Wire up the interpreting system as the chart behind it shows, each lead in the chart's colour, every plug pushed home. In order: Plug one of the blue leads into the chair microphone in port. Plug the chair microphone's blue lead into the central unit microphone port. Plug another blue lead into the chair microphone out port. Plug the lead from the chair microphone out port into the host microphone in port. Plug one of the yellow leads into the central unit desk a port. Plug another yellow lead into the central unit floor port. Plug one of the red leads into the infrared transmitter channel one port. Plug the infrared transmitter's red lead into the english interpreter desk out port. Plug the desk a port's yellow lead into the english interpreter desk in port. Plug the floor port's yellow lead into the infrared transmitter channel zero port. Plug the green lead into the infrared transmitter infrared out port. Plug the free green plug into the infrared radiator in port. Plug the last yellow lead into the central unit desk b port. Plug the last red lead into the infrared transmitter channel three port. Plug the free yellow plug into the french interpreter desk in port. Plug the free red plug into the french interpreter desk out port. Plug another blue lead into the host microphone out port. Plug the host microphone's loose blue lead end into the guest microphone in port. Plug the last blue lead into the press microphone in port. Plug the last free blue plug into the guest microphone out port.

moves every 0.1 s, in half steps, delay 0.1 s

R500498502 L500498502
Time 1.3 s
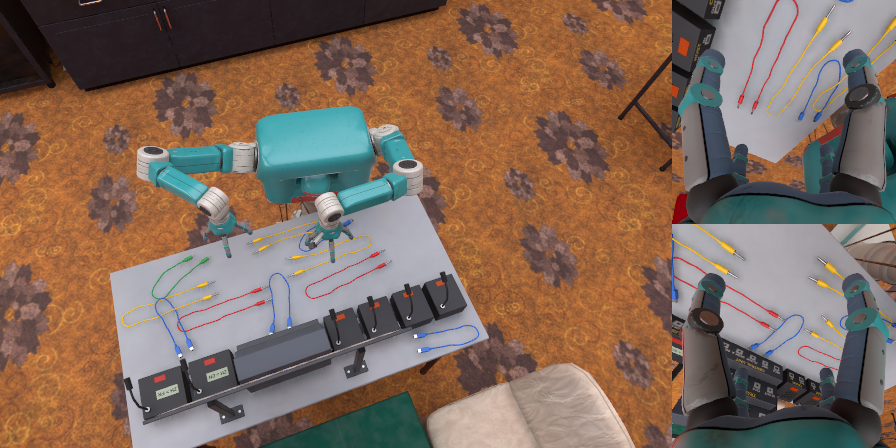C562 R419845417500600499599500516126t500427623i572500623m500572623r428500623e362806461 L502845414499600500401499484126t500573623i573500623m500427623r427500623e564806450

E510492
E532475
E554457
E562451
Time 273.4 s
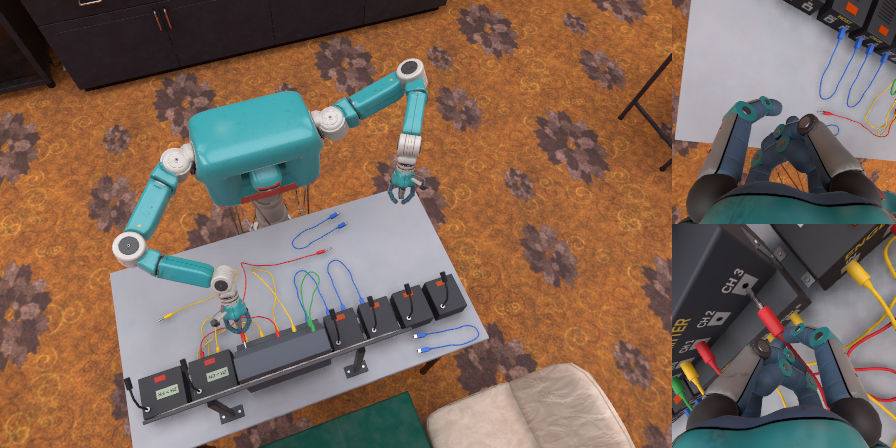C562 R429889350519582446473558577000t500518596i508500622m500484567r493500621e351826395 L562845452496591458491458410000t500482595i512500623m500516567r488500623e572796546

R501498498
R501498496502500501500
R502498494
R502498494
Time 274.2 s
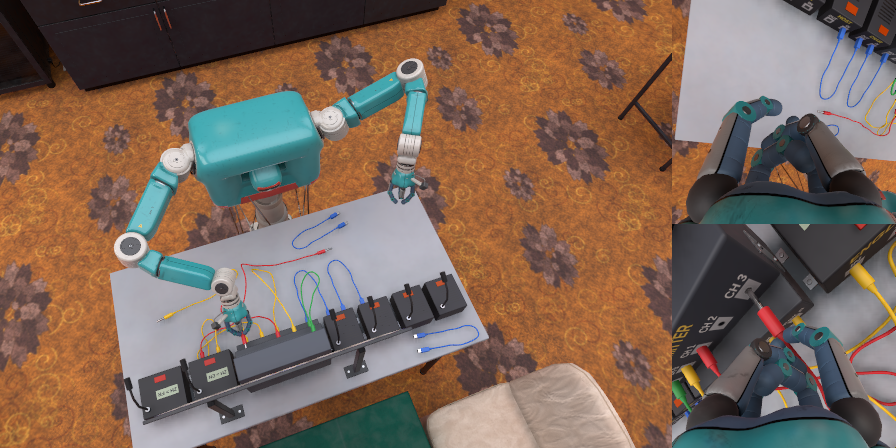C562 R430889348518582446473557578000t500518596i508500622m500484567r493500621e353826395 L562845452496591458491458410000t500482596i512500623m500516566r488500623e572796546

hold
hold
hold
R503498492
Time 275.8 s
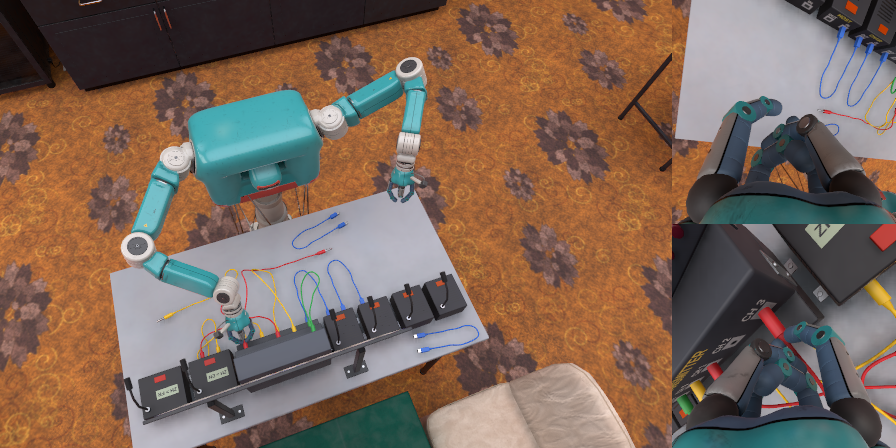C562 R433890341518583448473555579000t500518595i509500621m500484567r494500621e358827393 L562845453496590458491457410000t500482595i512500623m500516567r488500623e572796546

R503496486
R501496492
R499496497
hold
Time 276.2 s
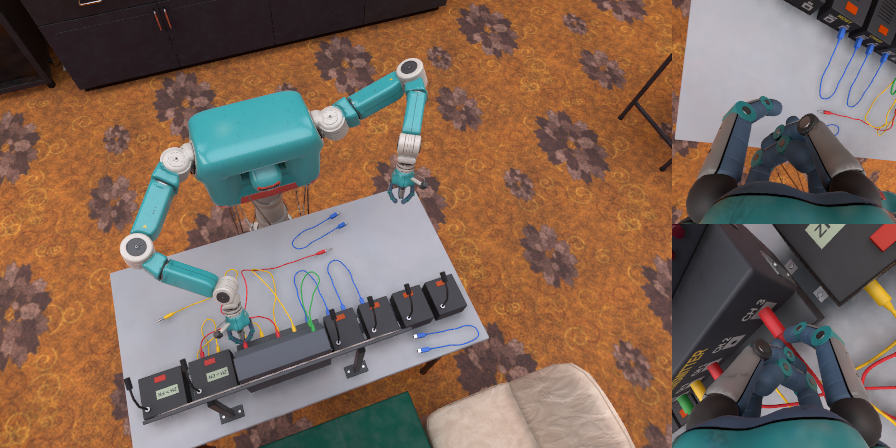C562 R433889341518583447473556578000t500518595i509500621m500484567r493500621e357826393 L562845452496591458491458410000t500482596i512500623m500516566r488500623e572796546

R501498498
hold
R501498498
Ri504500499r495500499
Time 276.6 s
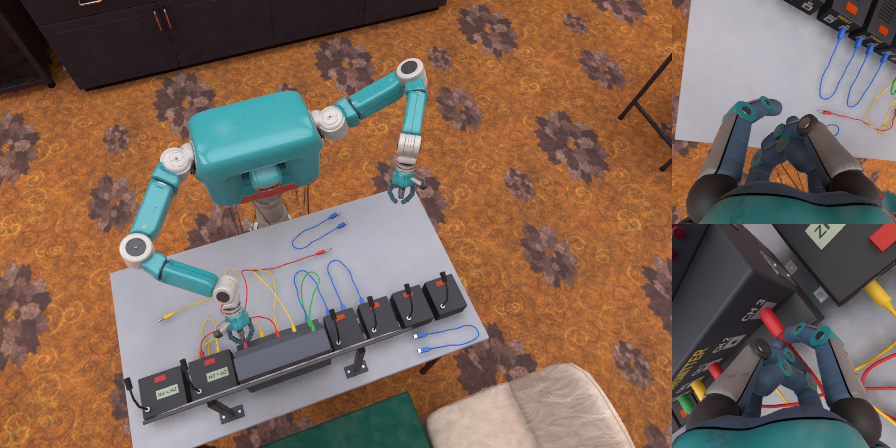C562 R433889341518582446473557578000t500518596i509500621m500484567r493500621e357826393 L562845452496591458491458410000t500482595i512500623m500516567r488500623e572796546

Ri507500500r493500500
hold
Ri507500500r494500500
Ri501500501r499500501
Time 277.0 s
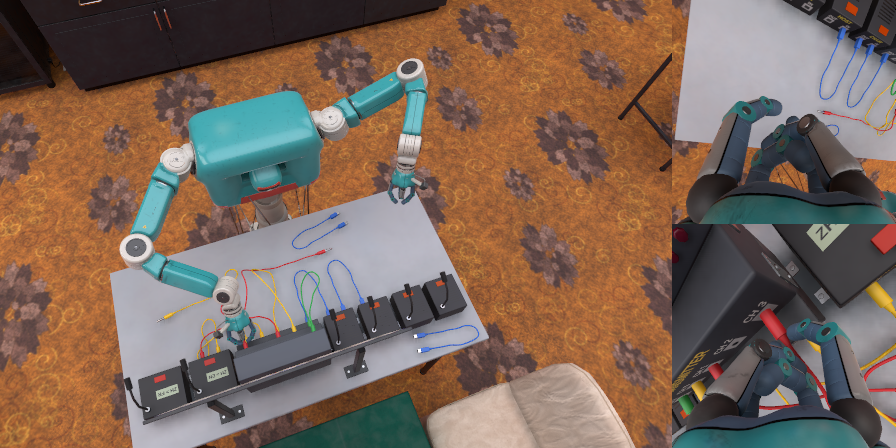C562 R433889341518582446473557578000t500518595i514500621m500484567r488500621e357826393 L563845451496591458491458410000t500482595i512500623m500516567r488500623e572796546

Ri498500502r501500502
Ri495500501r503500502
Ri496500501r502500501
Rr501500501
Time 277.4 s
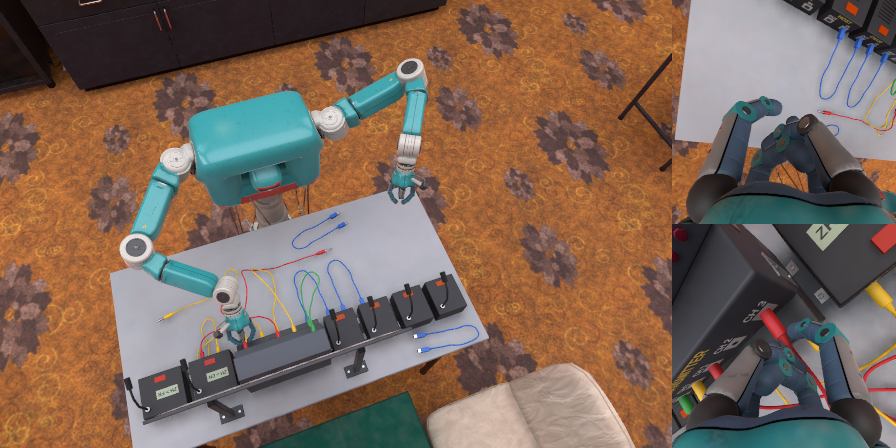C562 R433889341518582446473557578000t500518595i513500622m500484567r488500622e357827393 L563845451496591458491458410000t500482595i512500623m500516567r488500623e572796546

hold
hold
R495474515
R484452528500502500500
